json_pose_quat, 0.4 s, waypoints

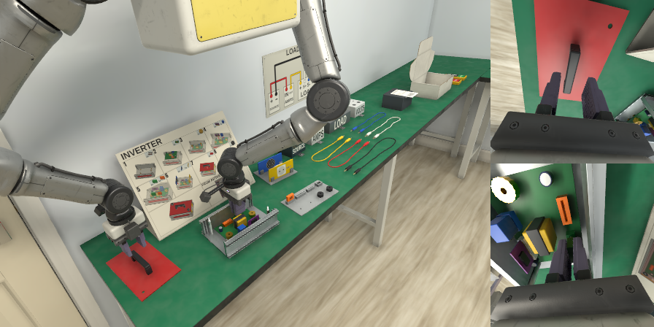R 83 -34 51, 0 -1 -100, 100 -6 0, 8. L 164 285 79, -1 0 -100, 7 -100 0, 34. Base. Camera -550 444 694, 66 -55 -52, -68 -72 -10
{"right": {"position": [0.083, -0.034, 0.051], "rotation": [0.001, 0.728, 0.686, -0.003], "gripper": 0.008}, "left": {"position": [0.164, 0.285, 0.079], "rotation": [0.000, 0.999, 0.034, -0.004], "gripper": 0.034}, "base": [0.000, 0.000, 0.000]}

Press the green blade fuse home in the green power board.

{"right": {"position": [0.083, -0.034, 0.033], "rotation": [0.001, 0.730, 0.684, 0.000], "gripper": 0.000}, "left": {"position": [0.164, 0.285, 0.080], "rotation": [0.000, 1.000, 0.029, -0.004]}}
